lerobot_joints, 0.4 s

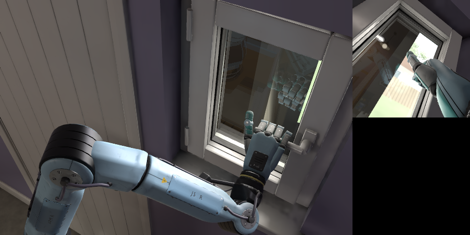R joints 54 16 -9 109 -58 -83 51, 653 -461 1513, 95 6 -31, 31 0 95, 0, tips 62 97 79, 22 50 72, 5 51 66, -12 48 72, -30 55 80. Torso joints 797. Camera 19 -575 2205, 59 35 -73, 51 -86 -1
{"j1.pos": 54.2, "j2.pos": 16.1, "j3.pos": -8.7, "j4.pos": 109.2, "j5.pos": -58.4, "j6.pos": -83.5, "j7.pos": 50.8, "grip.pos": 0, "thumb_x.pos": 61.8, "thumb_y.pos": 97.0, "thumb_z.pos": 79.1, "index_x.pos": 22.3, "index_y.pos": 50.4, "index_z.pos": 71.8, "middle_x.pos": 4.9, "middle_y.pos": 50.9, "middle_z.pos": 66.3, "ring_x.pos": -12.0, "ring_y.pos": 48.5, "ring_z.pos": 71.6, "little_x.pos": -30.3, "little_y.pos": 55.1, "little_z.pos": 80.3, "t1.pos": 797.1}

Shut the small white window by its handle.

{"j1.pos": 54.2, "j2.pos": 17.5, "j3.pos": -8.2, "j4.pos": 108.0, "j5.pos": -58.4, "j6.pos": -84.2, "j7.pos": 51.2, "grip.pos": 0, "thumb_x.pos": 56.0, "thumb_y.pos": 99.1, "thumb_z.pos": 78.0, "index_x.pos": 22.3, "index_y.pos": 50.3, "index_z.pos": 68.6, "middle_x.pos": 4.9, "middle_y.pos": 50.7, "middle_z.pos": 63.2, "ring_x.pos": -12.0, "ring_y.pos": 48.3, "ring_z.pos": 67.6, "little_x.pos": -29.3, "little_y.pos": 53.8, "little_z.pos": 79.0, "t1.pos": 797.0}
